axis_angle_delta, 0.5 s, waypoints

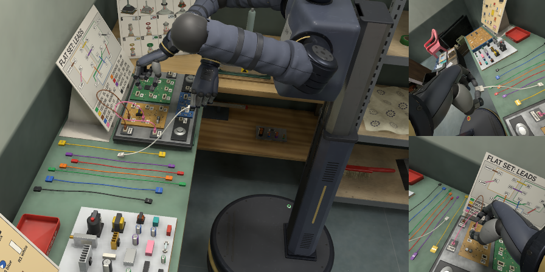R 542 -25 968, 3 32 -95, 100 -2 2, 13, tips 15 27 124, 16 67 125, 6 43 74, -10 40 66, -22 39 60. L 373 124 1017, 18 -1 -98, -2 -100 0, 4, tips 18 -33 107, 18 -59 108, 7 -45 63, -10 -43 56, -22 -42 51. Base. Camera 308 1279 1899, 1 -76 -65, -99 -8 7

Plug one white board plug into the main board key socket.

right position: -0.2 3.7 0.0; rotation: 0.71 0.68 0.19 1.7; thumb: 0.1 -0.1 0.0; index: 0.0 -0.1 0.0; middle: 0.0 0.0 0.0; ring: 0.0 0.1 0.0; little: 0.0 0.0 0.0
left position: 4.9 0.1 12.6; rotation: -0.02 -1.00 0.08 7.8; gripper: 0.0; thumb: 0.0 -0.4 -0.2; index: 0.1 0.5 -0.3; middle: 0.0 0.0 0.0; ring: -0.1 0.0 -0.1; little: 0.0 0.0 0.0
base: 0.0 0.0 0.0
